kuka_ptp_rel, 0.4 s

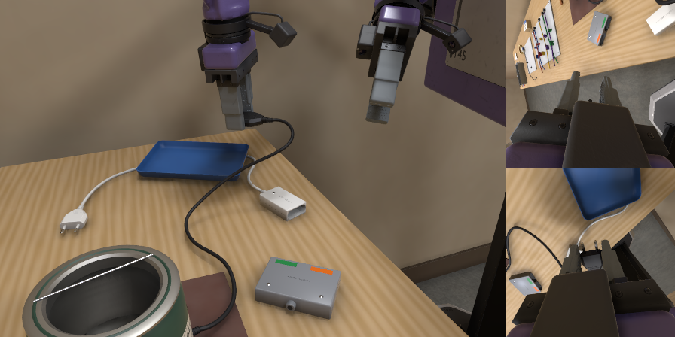R joints 123 6 55 77 103 95 -129, 515 -26 128, -9 -9 -99, -45 -89 13, 34. L joints 133 11 70 127 -24 -135 129, 346 111 175, 39 65 -65, -21 -63 -75, 34. Torso joints 662. Camera 579 595 344, -12 -89 -45, -99 15 -3

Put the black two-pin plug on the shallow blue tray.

R: PTP_REL {A1 -6.19, A2 3.43, A3 -1.57, A4 -7.53, A5 -1.34, A6 -3.54, A7 -13.59}
R: GRIP(0.4)
L: PTP_REL {A1 -1.89, A2 18.86, A3 3.98, A4 1.55, A5 -0.24, A6 2.05, A7 -7.21}
